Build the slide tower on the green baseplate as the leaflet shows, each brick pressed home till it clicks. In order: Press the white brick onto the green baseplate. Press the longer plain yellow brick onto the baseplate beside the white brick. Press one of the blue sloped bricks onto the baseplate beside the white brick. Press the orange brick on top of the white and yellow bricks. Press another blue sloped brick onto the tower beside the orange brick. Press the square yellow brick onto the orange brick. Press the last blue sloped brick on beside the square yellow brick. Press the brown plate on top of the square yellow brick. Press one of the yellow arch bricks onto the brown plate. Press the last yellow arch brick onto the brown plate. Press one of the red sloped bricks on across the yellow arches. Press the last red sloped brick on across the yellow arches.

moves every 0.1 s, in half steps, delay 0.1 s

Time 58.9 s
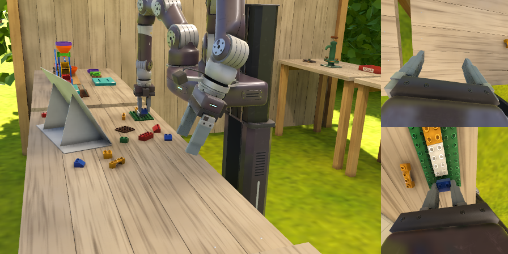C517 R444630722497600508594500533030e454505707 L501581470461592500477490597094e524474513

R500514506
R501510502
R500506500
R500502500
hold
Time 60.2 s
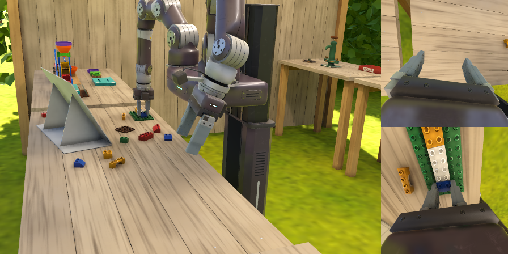C517 R443635723497600508594501533030e454509708 L501581471461592500477490597094e524474513

R501504502
R500508500
R502512499
R502516499498500499500
R502516499498500499500
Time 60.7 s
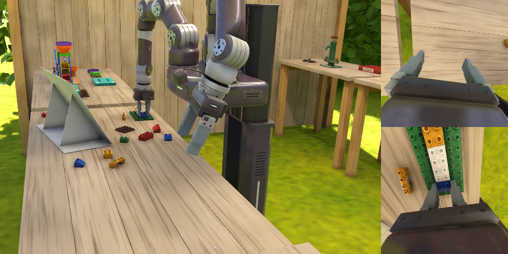C517 R444635723496600509594501533030e454510707 L501581470461592500477490597094e524474513

hold
hold
hold
R500506500
R500500500500500500514
hold
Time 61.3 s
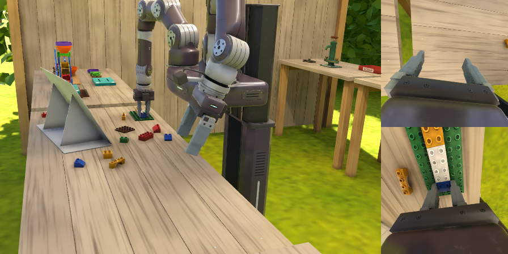C517 R444636723497600508594500533030e454511708 L501581470461592500477490597094e524474513

hold
hold
hold
hold
R500478500
R496456499
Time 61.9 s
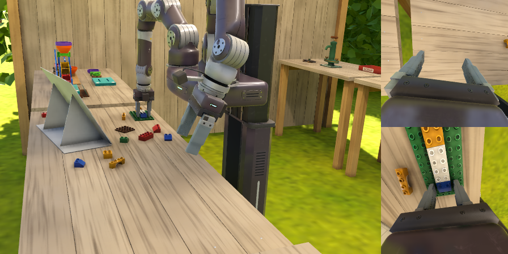C517 R444636723497600508594500533044e454511708 L501581471461592500477490597094e524474513

R476444502507502502500
R454446504511506503511
R433460506516508506500
R421480505520510507500
R413490509522510506500
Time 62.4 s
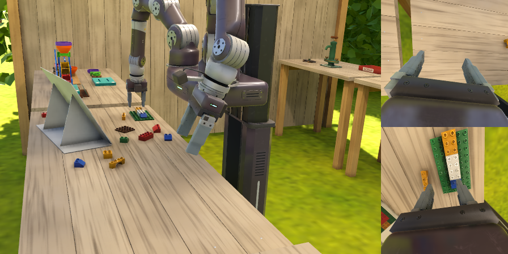C517 R433624724494598518596501529055e450500702 L501581470461592500477490597094e524474513

R411490509522510506500
R411490509522510506500
R411488509522510506500
R409488510524510506500
R406488511526510505500
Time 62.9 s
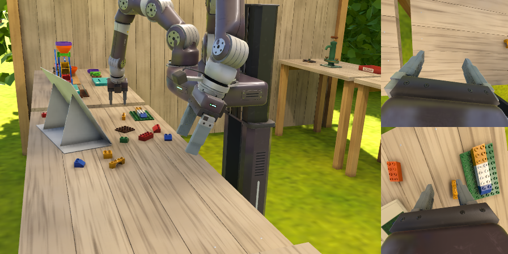C517 R410621726492592538598500519055e437503691 L501581470461592500477490597094e524474513

R402488512526510505500
R400486512526510505500
R399486511528512503500
R401486510528512503500
R406490511528510503500
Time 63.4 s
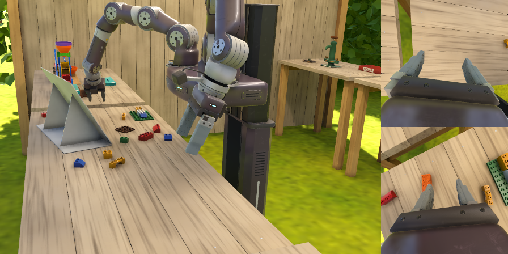C517 R383618729495580559600500509055e424514681 L501581470461592500477490597094e524474513

R415498515526508503500
R443512518517506502500
R472522520509504502500
R492516515
R500506508502498501500
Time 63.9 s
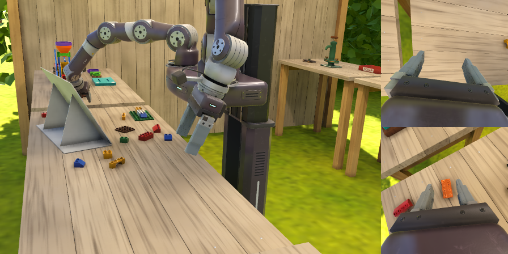C517 R368621732498571571600500502055e418533675 L501581470461592500477490597094e524474513

R501498504
hold
hold
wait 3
R502498501
hold
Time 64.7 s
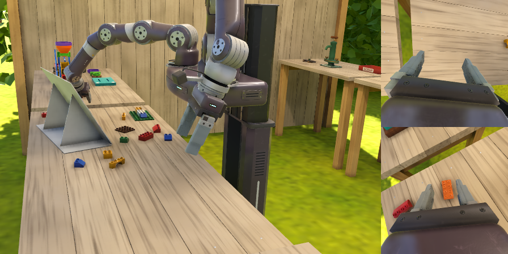C517 R367621733497570571600500503055e418535676 L501581470461592500477490597094e524474513

hold
R503516512
R504534522500502500500
R505550519
R503552512
R501546504
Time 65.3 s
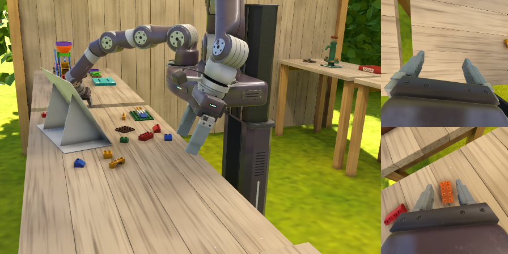C517 R368629736498570571600500502055e419543677 L501581470461592500477490597094e524474513

R500532500
R502516499
hold
hold
R500498500
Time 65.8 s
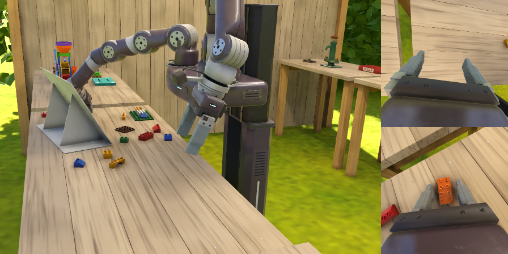C517 R368635737498570571600500502055e420552677 L501581470461592500477490597094e524474513

hold
R500498500500500500460
R502498499500500500460
R502498499500500500460
R502498501500500500490
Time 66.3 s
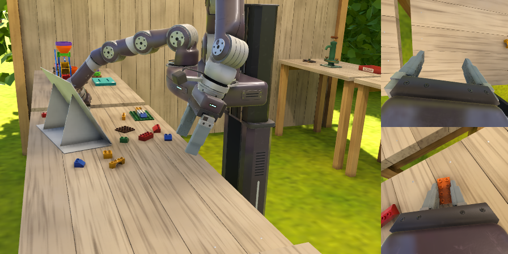C517 R368635736498570571600500503030e420552677 L501581470461592500477490597094e524474513

R502498501500500500490
R502498499500500500490
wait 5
R501482502
R502464501
R508442498
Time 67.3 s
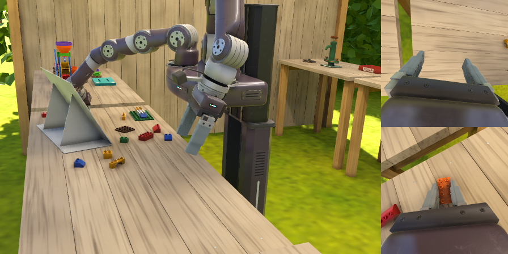C517 R368633737498570571600500503030e420551677 L501581470461592500477490597094e524474513

R517434493
R536446486
R553468482
R551486482
R540494487
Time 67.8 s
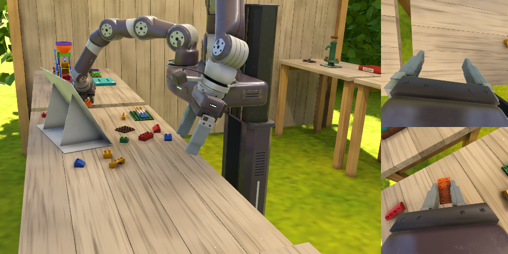C517 R375621734497570571600501503030e419530677 L501581470461592500477490597094e524474513

R523498492
R510500497500500500500
hold
hold
B499500500
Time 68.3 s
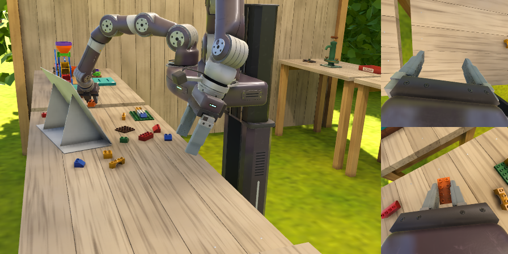C517 R379621732498570571600500503030e420526677 L501581470461592500477490597094e524474513

B492500500
B479499500
B463498500
R509494504 B451498499
B443498499
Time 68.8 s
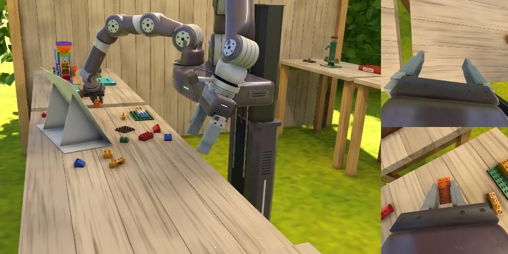C517 R389622736498570572600500503030e427526680 L510581474461592500477490597094e532474516

B440497500
B441497500
B448498499
B458499499
B472499500
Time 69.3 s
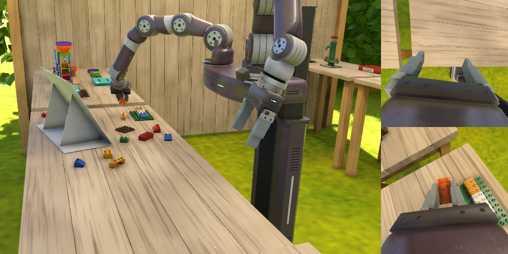C517 R418621748498570571600501502030e455526691 L538581486461592500477490597094e559474526

B487499500
hold
hold
hold
hold
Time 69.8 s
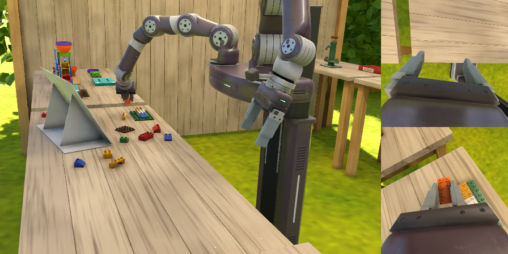C517 R421622749498570571600500503030e462526694 L542581487461592500477490597094e565474529

hold
hold
hold
hold
R514494490500494500500
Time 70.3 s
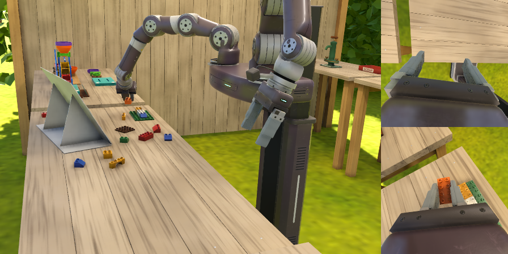C517 R422621749498570571600500502030e462526694 L543581487461592500477490597094e566474529

R529488478500486500500
R546480463500478500500
R559478451500472500500
R565482447500470500500
R560492453499470498500
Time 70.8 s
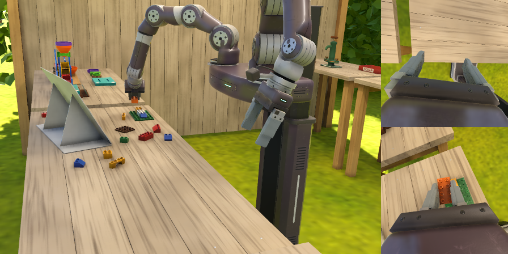C517 R430618742487570571598500517030e465515692 L542581487461592500477490597094e566474529

R540510471498480499500
R520524490498490501500
R509520502500496500500
hold
hold
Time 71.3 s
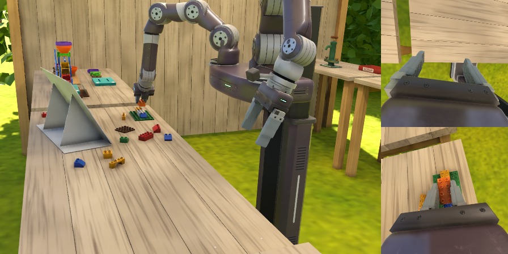C517 R439620736477570568594500533030e469513691 L542581487461592500477490597094e566474529

hold
hold
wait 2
R497508513
R494518522
R494528522
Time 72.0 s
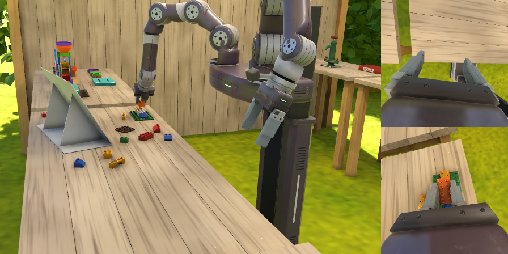C517 R439621737477570568594500533030e469514692 L542581487461592500477490597094e565474529

R496530516
R500524506
R502514501
R502506499
hold
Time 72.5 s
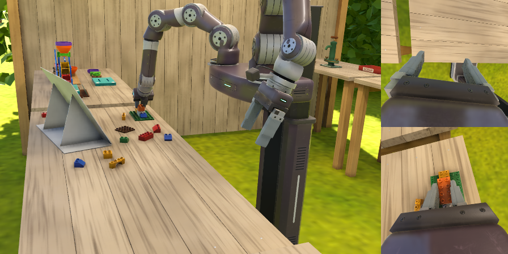C517 R438628740477570568594500533030e468521695 L542581487461592500477490597094e566474529

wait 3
R502500501
hold
hold
R503500503
hold
R503502503
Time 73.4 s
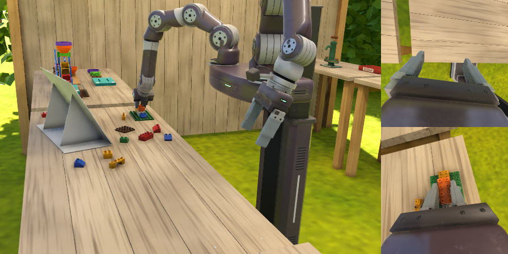C517 R438628740477570568594500533030e468521695 L542581487461592500477490597094e566474529

R502506501498500501500
R504512501
R504518501
R504524501
R504528501
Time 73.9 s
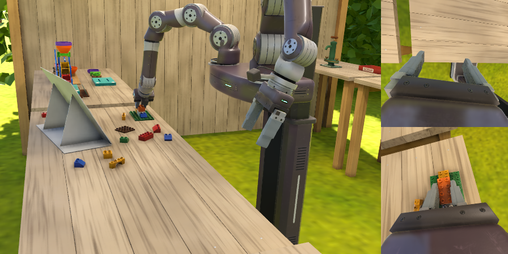C517 R438628740476569568594501533030e468522695 L543581487461592500477490597094e566474529

R506528500495500497500
R506530500
L497496505
hold
hold
R504516501
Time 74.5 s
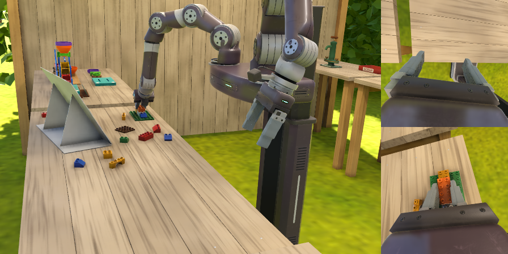C517 R438629740475569568594501533030e468523695 L543581487461592500477490597094e565474529

R502504501495500497514
R502502501497500497500
R501500502
hold
hold
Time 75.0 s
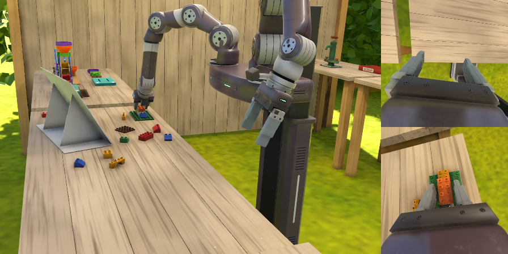C517 R438629741476570568594500533044e468522695 L542581487461592500477490597094e566474529

hold
R500498500
hold
hold
R502474499
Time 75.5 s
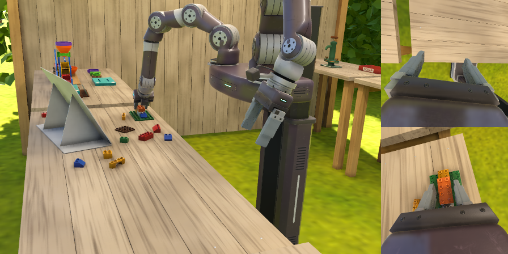C517 R438629740476570567594500533044e468522695 L542581487461592500477490597094e566474529

R501448496500498500500
R501426475500494500500
R504420451500490500512
R504430422500484500500
R505448403500480500500e527448433 Le499500498
